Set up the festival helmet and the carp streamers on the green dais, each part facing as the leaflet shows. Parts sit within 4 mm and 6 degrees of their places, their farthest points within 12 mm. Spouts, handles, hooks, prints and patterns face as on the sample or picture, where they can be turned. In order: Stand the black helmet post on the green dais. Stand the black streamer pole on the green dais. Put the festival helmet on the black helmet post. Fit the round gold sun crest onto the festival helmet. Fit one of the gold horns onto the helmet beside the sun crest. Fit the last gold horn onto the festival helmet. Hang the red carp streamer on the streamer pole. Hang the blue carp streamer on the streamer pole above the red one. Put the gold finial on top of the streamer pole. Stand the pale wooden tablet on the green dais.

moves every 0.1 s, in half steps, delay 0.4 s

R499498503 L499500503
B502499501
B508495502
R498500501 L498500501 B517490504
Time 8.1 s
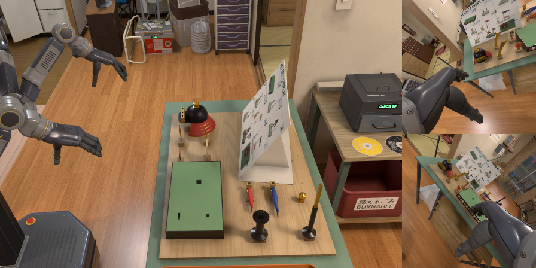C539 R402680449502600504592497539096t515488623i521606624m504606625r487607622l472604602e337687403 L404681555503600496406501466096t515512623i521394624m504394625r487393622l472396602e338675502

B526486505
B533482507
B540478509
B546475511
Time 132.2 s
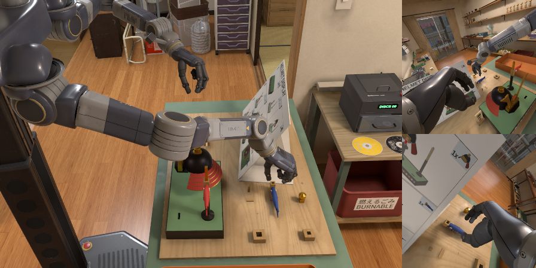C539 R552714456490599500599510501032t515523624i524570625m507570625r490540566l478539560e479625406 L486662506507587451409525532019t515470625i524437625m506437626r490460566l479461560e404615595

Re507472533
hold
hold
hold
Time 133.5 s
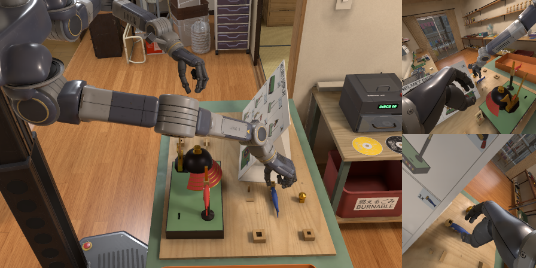C539 R552725456490599499599510502032t515523624i524570625m507570625r490540566l478539560e479627415 L486662506507587451409525532019t515470625i524437625m506437626r490460566l479461560e404615595

R497514499
hold
hold
hold
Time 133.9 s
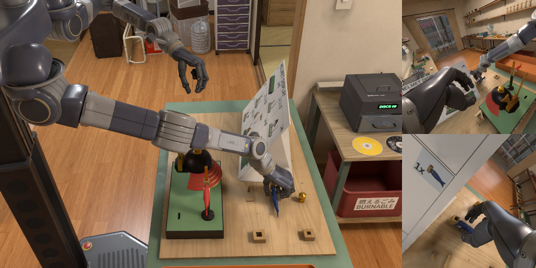C539 R552734456490600499599510502032t515523624i524570625m507570625r490540566l478539560e477636418 L486662506507587451409525532019t515470625i524437625m506437626r490460566l479461560e404615595

hold
hold
R496496499
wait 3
Rt500505500i500495500m500495500
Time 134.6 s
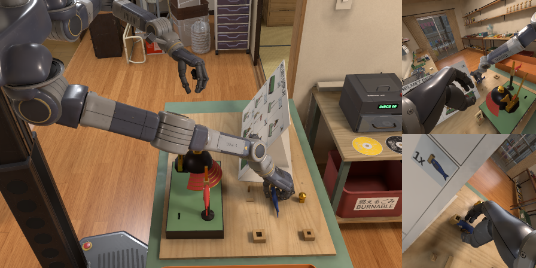C539 R552735456490600499600510502032t515523624i524570625m507570625r490540566l478539560e477637419 L486662506507587451409525532019t515470625i524437625m506437626r490460566l479461560e404615595

hold
Rt500505500i500494500m500495500
Rt500505500i500494500m500494500
Rt500504500i500494500m500495500
Rt500504500i500494500m500494500
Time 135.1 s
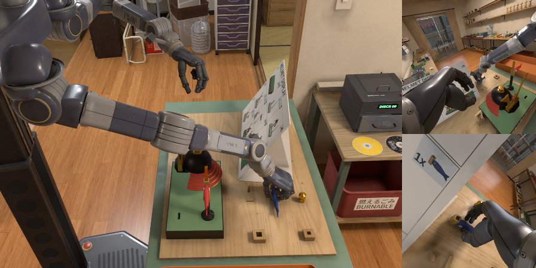C539 R552735456490600499600510502025t515527624i524567626m507567626r490540566l478539560e477637419 L486662506507587451409525532019t515470625i524437625m506437626r490460566l479461560e404615595

Rt500500499i500494500m500494500
Rt500504499i499498499m500498499
Rt501510497i499497498m499498498r500500498l501501498
Rt501516495i499496497m499497497r500500497
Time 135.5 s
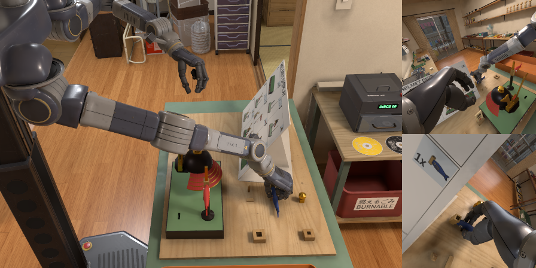C539 R552735456490600499600510502016t515530625i524561626m507562626r490540566l478539560e477637419 L486662506507587451409525532019t515470625i524437625m506437626r490460566l479461560e404615595

Rt501515496i499495498l501501497
Rt501513497i499493498m500494498r500500497
Rt501512497r500500497l500500498
Rl500500498
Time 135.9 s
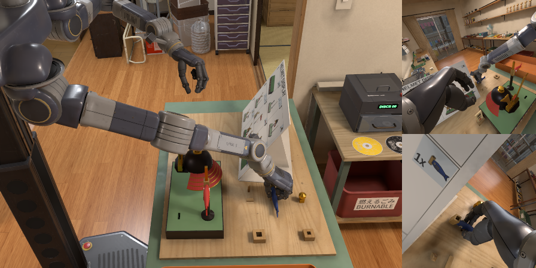C539 R552735456490600499600510502014t515531624i524560625m506560625r490541564l479540558e477637419 L486662506507587451409525532019t515470625i524437625m506437626r490460566l479461560e404615595

Rm500494497r500500497l500500498
R497488499502500499500
R497476497504500501500r500501497l500501498
R497460497504500501500
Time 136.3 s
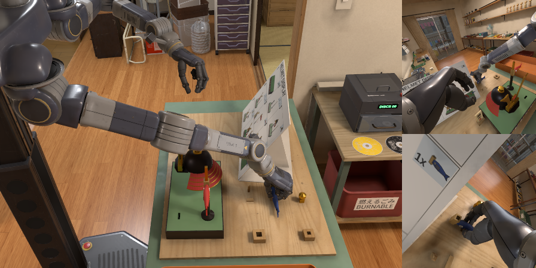C539 R552735456490600499600510502013t515532624i524560625m506560626r490540561l479540556e477637419 L486662506507587451409525532019t515470625i524437625m506437626r490460566l479461560e404615595

R495446497
R495428497r500501498l500501498
R495408497
R493396492
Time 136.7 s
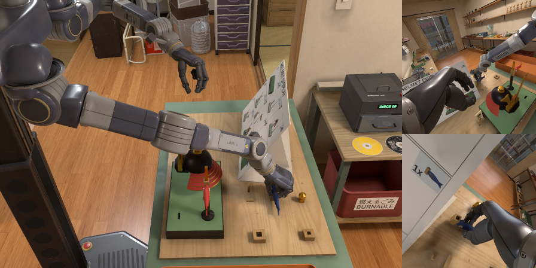C539 R552730456490599502599510502013t515532624i524560625m507560625r490541558l478541553e478633415 L486662506507587451409525532019t515470625i524437625m506437626r490460566l479461560e404615595

R489396485r499501499
R485412482
R489438485
R493464492
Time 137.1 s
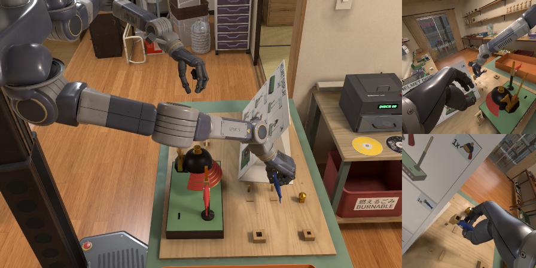C539 R552712455490600502600510502013t515532624i524560625m507560625r490542556l478542551e480619406 L486662506507587451409525532019t515470625i524437625m506437626r490460566l479461560e404615595

R495486497
hold
hold
hold
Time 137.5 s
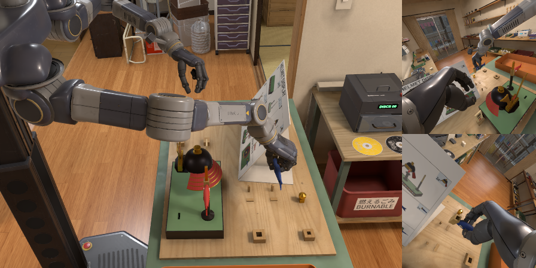C539 R550697452490600502600510502013t515532624i524560625m507560625r490543556l478542551e478610399 L486662505507587451409525532019t515470625i524437625m506437626r490460566l479461560e404615595

R497498499
hold
Re499520498
Re496542489
Re493556485
Re492556490
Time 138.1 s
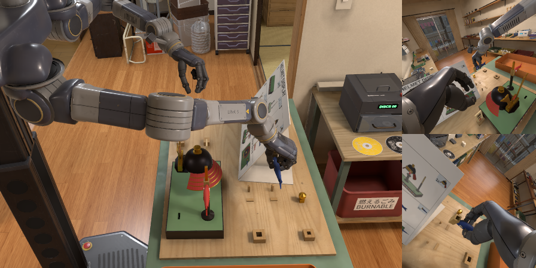C539 R550697452490599502599510502013t515532624i524560625m507560625r490543556l478542551e478610398 L486662505507587451409525532019t515470625i524437625m506437626r490460566l479461560e404615595

Re489556491
Re488558496
Re488558502
Re487556506
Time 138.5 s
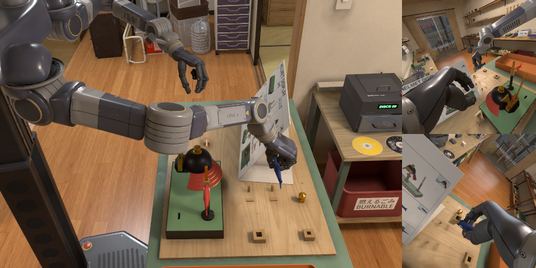C539 R550697452490599502599510502013t515532624i524560625m507560625r490543556l478542551e477620395 L486662506507587451409525532019t515470625i524437625m506437626r490460566l479461560e404615595

Re484558510
Re484556514
R495488497e487540511
R492470494e494516502
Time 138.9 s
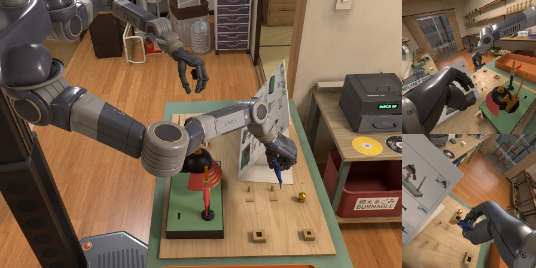C539 R550697452490599502599510502013t515532624i524560625m507560625r490543556l478542551e473632394 L486662505507587451409525532019t515470625i524437625m506437626r490460566l479461560e404615595

R489442491e502488489
R485416486497500499500e506468479
R475402481497502499500e503462472
R464402476e497464467
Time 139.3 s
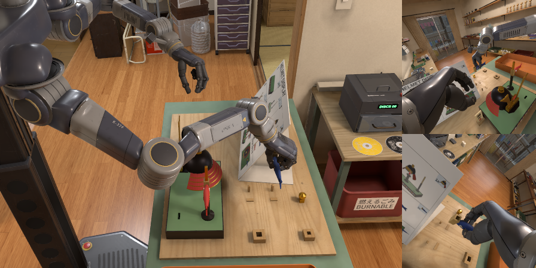C539 R549695452490599502599510502013t515532624i524560625m507560625r490543556l478542551e470641395 L486662505507587451409525532019t515470625i524437625m506437626r490460566l479461560e404615595

R447416469e488472458
R430434460500502500500
R416456457
R406474454498502501500
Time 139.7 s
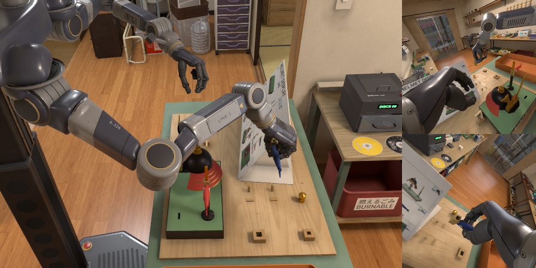C539 R546677448491600501600509501013t515532624i524560625m507560625r490543556l478542551e470634388 L486662505507587451409525532019t515470625i524437625m506437626r490460566l479461560e404615595

R402486453e449510443
R400490454e445500443
R401492455498502501500e441498444
R401494455e434504448
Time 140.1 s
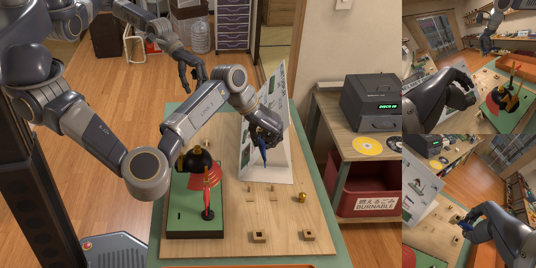C539 R530664440492600501600508500013t515532624i524560625m507560625r490543556l478542551e462634375 L486662505507587451409525532019t515470625i524437625m506437626r490460566l479461560e404615595

R413502460e435512459
R428516467e440520472
R454528482e457522485
R480530492
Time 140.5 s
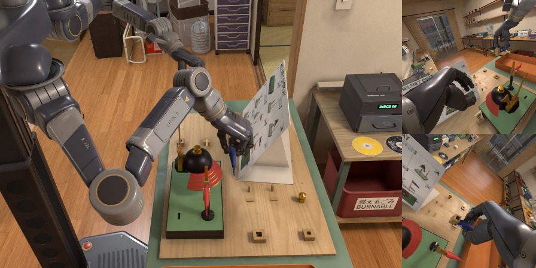C539 R509662429493600499600507498013t515532624i524560625m507560625r490543556l478542551e449634362 L486662505507587451409525532019t515470625i524437625m506437626r490460566l479461560e404615595

R495522497
R498510501
Rt502512496m499494498
hold
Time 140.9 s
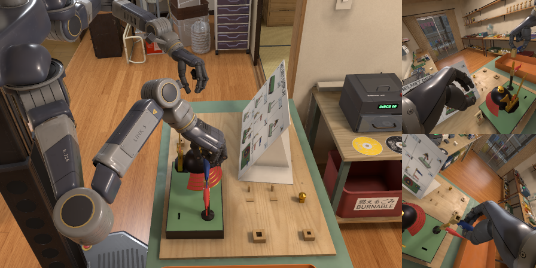C539 R496666423492600499600508498013t515532624i524560625m507560625r490543556l478542551e438639358 L486662505507587451409525532019t515470625i524437625m506437626r490460566l479461560e404615595

hold
R497504499500502500500
R497512499
R497512499500502500500
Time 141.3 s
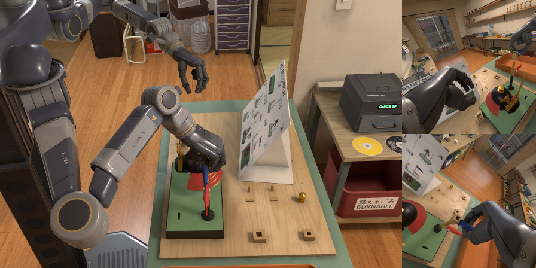C539 R496668423492600499600508498013t515532624i524560625m506560625r490543556l478542551e437640358 L486662505507587451409525532019t515470625i524437625m506437626r490460566l479461560e404615595

hold
R497500499
hold
hold
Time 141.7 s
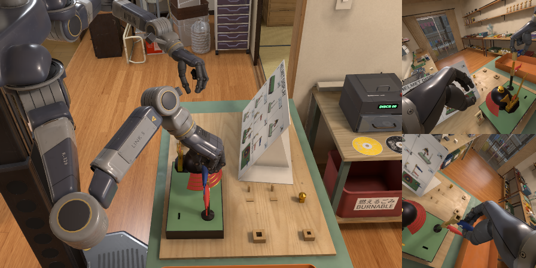C539 R496670423492600499600508497013t515532624i524560625m506560625r490543556l478542551e437641358 L486662505507587451409525532019t515470625i524437625m506437626r490460566l479461560e404615595

hold
hold
R500500500
hold
R498500501
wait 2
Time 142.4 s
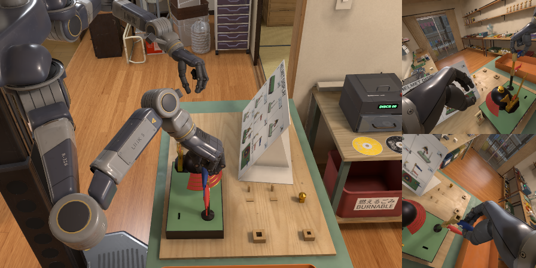C539 R496671422492600499600508497013t515532624i524560625m506560625r490543556l478542551e437641358 L486662505507587451409525532019t515470625i524437625m506437626r490460566l479461560e404615595

R497502499499498498500
R497506499501498497500
R496508499501498497500
R496508499
R498504501499498498500
R498500501
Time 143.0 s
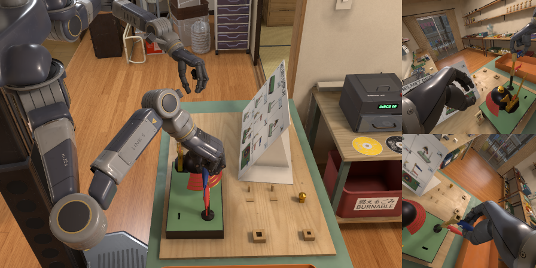C539 R496671422493600499600507498013t515532624i524560625m506560625r490543556l478542551e436642358 L486662505507587451409525532019t515470625i524437625m506437626r490460566l479461560e404615595

hold
hold
R497512499
R497526499
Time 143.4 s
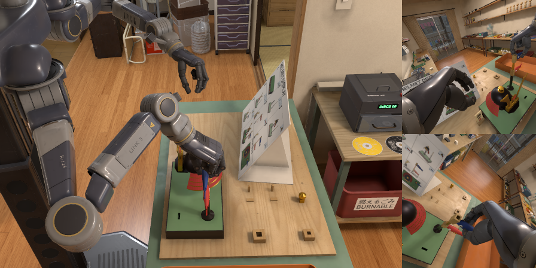C539 R496673423494600499600506499013t515532624i524560625m506560625r490543556l478542551e434643358 L486662505507587451409525532019t515470625i524437625m506437626r490460566l479461560e404615595

R499536498501500502500
R499540498e485512501
R499536498502500499500
R497528499
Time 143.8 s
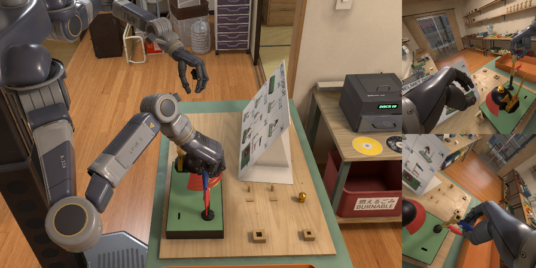C539 R496675422494600499600506499013t515532624i524560625m506560625r490543556l478542551e433644358 L486662505507587451409525532019t515470625i524437625m506437626r490460566l479461560e404615595

R498520501
R498514501t500512497m500495498
hold
hold
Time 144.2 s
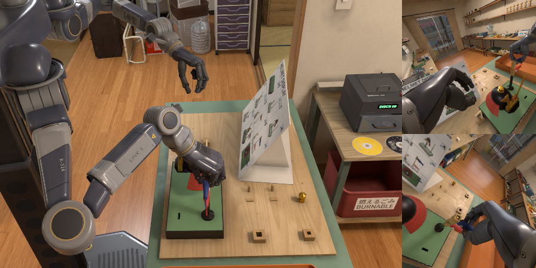C539 R497683422493600500600507499013t515532624i524560625m506560625r490543556l478542551e429647358 L486662505507587451409525532019t515470625i524437625m506437626r490460566l479461560e404615595

hold
Rt501509497i499495498m500496498
Rt500503499i500498499m500499499
Rt500499500i500501500m500501500
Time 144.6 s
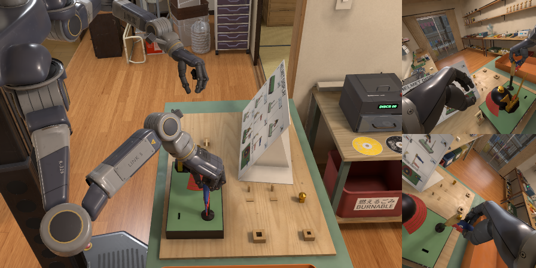C539 R497685422493600500600507499013t515532624i524560625m506560625r490543556l478542551e429648359 L486662505507587451409525532019t515470625i524437625m506437626r490460566l479461560e404615595

Rt500498500i500502500m500502500
Rt500497500i500503500m500503500
R497500499t500496500i500504500m500504500
Rt500493500i500508500m500508500r500500503l501498502
Rt500495500r500499504l500499502
Rr500498507l501498505
Rr500499504l500500504
Rr500501504l500499502
